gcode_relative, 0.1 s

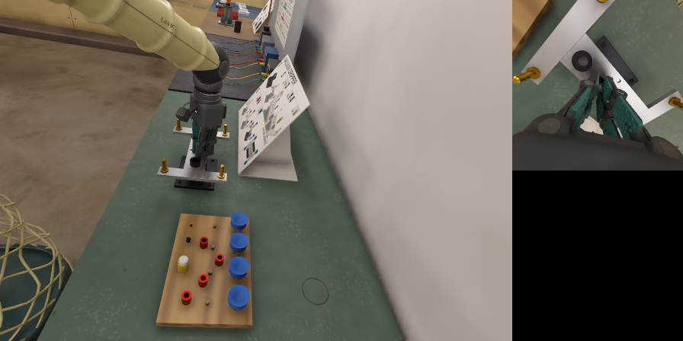R 775 25 955, -2 1 -100, -44 90 1, 9. Camera 762 -584 1390, 21 75 -62, 98 -13 17

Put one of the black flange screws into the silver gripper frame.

G91 G1 X0.2 Y-3.1 Z0.5 A0.1 B0.0 C-11.7 S0.4
